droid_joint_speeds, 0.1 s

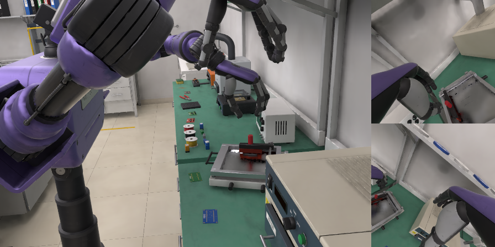R joints 131 40 -80 110 -87 99 -110, 630 -210 1394, 0 0 -100, 100 0 0, 168, tips 26 -19 216, 37 182 218, 7 183 219, -22 184 213, -49 181 180. L joints 107 49 -92 122 61 -68 64, 747 200 1092, 14 -3 -99, -95 28 -14, 51, tips 26 -45 217, 37 -121 219, 7 -122 220, -22 -124 213, -48 -127 191. Torso joints 435. Camera 441 -1163 1538, 2 94 -33, 100 -5 -7

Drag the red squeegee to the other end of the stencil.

[0.03, -0.01, 0.01, -0.02, 0.02, 0.02, -0.01, 0.00, 0.000, 0.000, 0.000, 0.000, 0.000, 0.000, 0.000, 0.000, 0.000, 0.000, 0.000, 0.000, 0.000, 0.000, 0.000, -0.04, 0.00, -0.23, 0.07, -0.35, 0.23, 0.20, 0.66, 0.000, 0.000, 0.000, 0.000, 0.000, 0.000, 0.000, 0.000, 0.000, 0.000, 0.000, 0.000, 0.000, 0.000, 0.000, -0.018]
